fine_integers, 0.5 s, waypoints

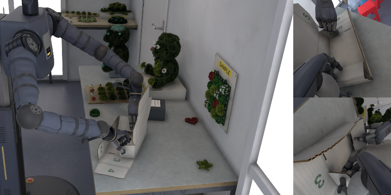R 508 -252 31, 56 -4 -83, 7 100 0, 0, tips 14 37 106, 19 51 106, 6 45 59, -10 43 56, -22 42 51. L 522 -28 52, -1 13 -99, -6 99 13, 38, tips 15 -11 125, 15 -84 125, 6 -44 75, -10 -40 66, -21 -39 59. Base. Camera 544 -1702 1038, 2 89 -45, 100 1 7
50776,-25197,3118,948,25446,-307,0,1446,3710,10630,1939,5127,10623,633,4545,5937,-993,4334,5568,-2167,4152,5110,52229,-2846,5167,956,-31315,-2063,3789,1501,-1096,12453,1501,-8383,12477,575,-4386,7503,-963,-4046,6570,-2123,-3906,5923,0,0,0

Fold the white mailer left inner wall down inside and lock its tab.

50317,-25075,1097,834,25711,-260,55,2082,5926,9179,2347,3661,9460,651,4447,6305,-1006,4363,5543,-2125,4140,5179,53148,-3668,4941,-1944,-31364,-2365,2418,1510,-2059,12351,1521,-7282,12487,587,-4380,7214,-963,-4046,6315,-2123,-3909,5776,-1,0,-3
